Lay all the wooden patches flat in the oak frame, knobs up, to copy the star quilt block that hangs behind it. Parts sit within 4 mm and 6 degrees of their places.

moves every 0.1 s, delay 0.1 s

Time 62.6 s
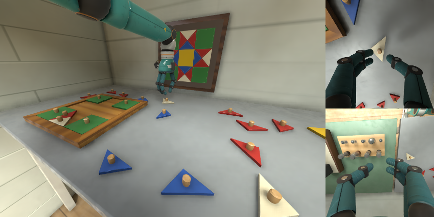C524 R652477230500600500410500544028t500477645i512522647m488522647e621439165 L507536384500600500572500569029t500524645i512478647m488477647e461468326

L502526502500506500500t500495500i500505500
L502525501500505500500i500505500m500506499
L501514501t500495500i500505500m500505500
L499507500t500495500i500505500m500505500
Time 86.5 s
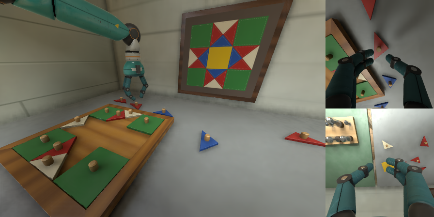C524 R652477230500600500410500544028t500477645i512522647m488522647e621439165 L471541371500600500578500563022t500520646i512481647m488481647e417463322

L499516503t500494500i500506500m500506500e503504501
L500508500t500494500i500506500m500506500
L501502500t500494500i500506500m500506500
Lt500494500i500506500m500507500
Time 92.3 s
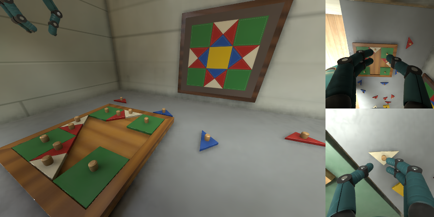C524 R645537233500600500444500583028t500477645i512522647m488522647e625445169 L414477345500600500543500590029t500524646i512478647m488478647e377439283

hold
hold
hold
R495508501t500503500i500496500m500496500
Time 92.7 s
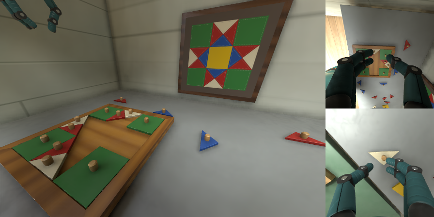C524 R645537233500600500444500583028t500477645i512522647m488522647e625445169 L413476347500600500543500590029t500524646i512478647m488478647e378439284

R491516503t500504500i500495500m500495500
R493518502t500504500i500495500m500495500
R497515501t500504500i500495500m500495500
R499509500t500504500i500495500m500495500
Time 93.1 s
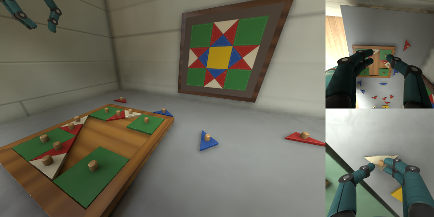C524 R642544234500600500444500583019t500481645i512517647m488517647e626447172 L413477347500600500543500590029t500524646i512478647m488478647e378439284

Rt500504500i500495500m500495500
Rt500504500i500495500m500495500
Rt500504500i500495500m500495500
Rt500504500i500495500m500495500
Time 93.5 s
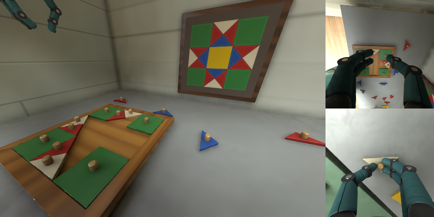C524 R642544234500600500444500583008t500486645i512511647m488511647e626447172 L413477347500600500543500590029t500524646i512478647m488478647e378439284

Rt500504501i500495500m500495500
Rt500501500i500499500m500499500
R500499500t500502498i500498498m500498498
R500491500
R499481501500499500500t500505499i500496499m500496499
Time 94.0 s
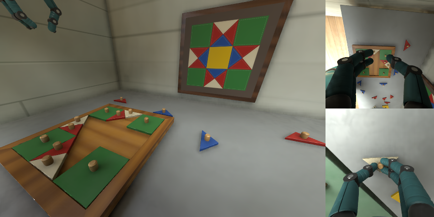C524 R642544234500600500444500583005t500487645i512509647m488509646e626447171 L413477347500600500543500590029t500524646i512478647m488478647e378439284

R491474504500492500500
R481472509500485500500
R470477514500482500500
R460485519500481501500
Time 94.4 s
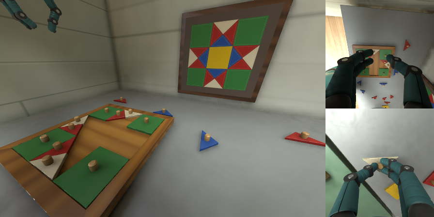C524 R636533236500600500433500574004t500488646i512509647m488509647e624444169 L413477347500600500543500590029t500524646i512478647m488478647e378439284

R453492522500481501500
R450498523500482500500
R448500523500482500500e510511526
R448500524500481501500e510511533
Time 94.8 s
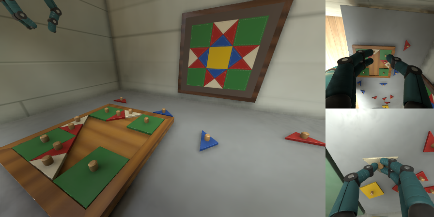C524 R615530245500600500415500552004t500488646i512509647m488509647e628447177 L413477347500600500543500590029t500524646i512478647m488478647e378439284

R448499524500481501500
R448500523500482500500
R449500523500482501500
R449500523500482501500
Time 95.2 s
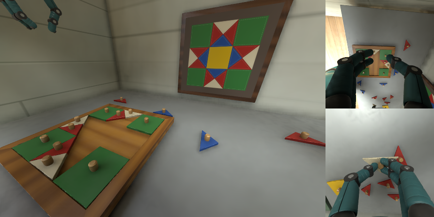C524 R593530255501600500404500526004t500488646i512509647m488509647e631454196 L413477347500600500543500590029t500524646i512478647m488478647e378439284

R448500523500481501500e495514558
R448500524501481501500e489512560
R448500524501481500500e484513561
R448500523500482500500e478512560
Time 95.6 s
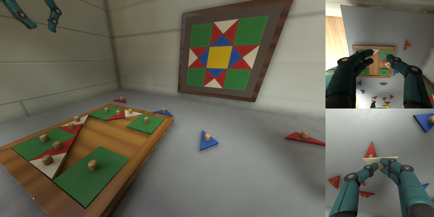C524 R570530266500600500400500498004t500488646i512509647m488509647e627460223 L413476347499600500543500590029t500524646i512478647m488478647e378439284

R449500523500482501500
R448500524500481501500
R448501523500481500500
R449500523501482500500
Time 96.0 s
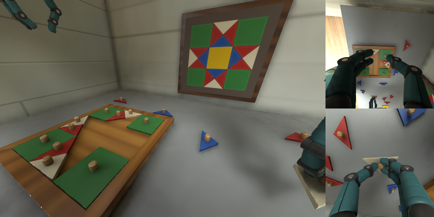C524 R547530276500600500405500470004t500488646i512509647m488509647e612465247 L413477347500600500543500590029t500524646i512478647m488478647e378439284

R449500523501482501500
R449500523501482501500e455501538
R448500523500481500500
R449500523500481500500
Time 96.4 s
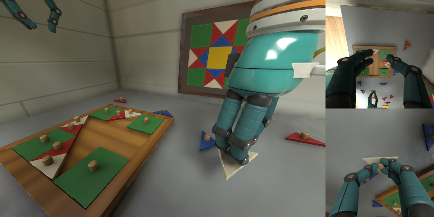C524 R524530286500600500417500445004t500488646i512509647m488509647e592466264 L413476347499600500543500590029t500524646i512478647m488478647e378439284

R449499523501482501500
R448500523501482501500
R451501522501482501500
R454503521501481500500
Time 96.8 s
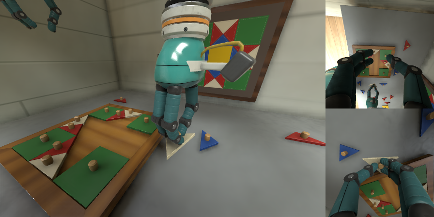C524 R502530295500600500435500424004t500488646i512509647m488509647e570467273 L413476347499600500543500590029t500524646i512478647m488478647e378439284

R461507518501481500500
R469510514501483501500e466502504
R483507508501489501500e481501502 L500500500
hold
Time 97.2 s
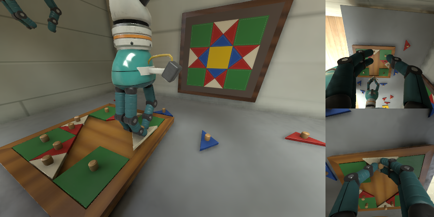C524 R486533302500600500457500410004t500488646i512509647m488509647e556468275 L413477347500600500543500590029t500524646i512478647m488478647e378439283

hold
hold
hold
hold
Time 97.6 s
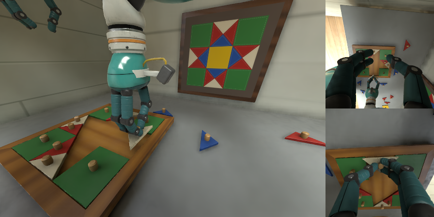C524 R486533303500600501458500409004t500488646i512509647m488509647e556468276 L413476347500600500543500590029t500524646i512478647m488478647e378439284

hold
R500500501
hold
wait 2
R497506501500499500500
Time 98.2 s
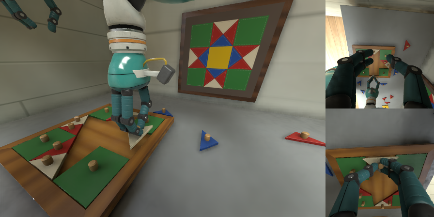C524 R486533303500600501458500409004t500488646i512509647m488509647e556468276 L413476347500600500543500590029t500524646i512478647m488478647e378439284

R494512502500498500500
R495513502
R498511501
R500510500
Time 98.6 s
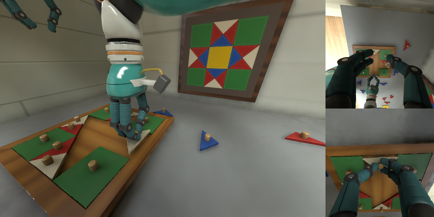C524 R484538304500600501460500408004t500488646i512509647m488509647e553471276 L413476347500600500543500590029t500524646i512478647m488478647e378439284

R501509500
R502506499
R502504499
hold
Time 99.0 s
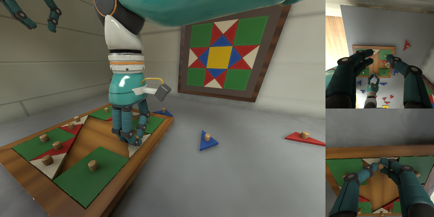C524 R485541303499600501460500408004t500488646i512509647m488509647e554473275 L413476347500600500543500590029t500524646i512478647m488478647e378439284

hold
Rt500503498i500498499m500498499
R501500500t500501500i500499500m500499500
Rt500499500i500501500m500501500
Rt500498500i500502500m500502500
R500499500t500497500i500504500m500504500
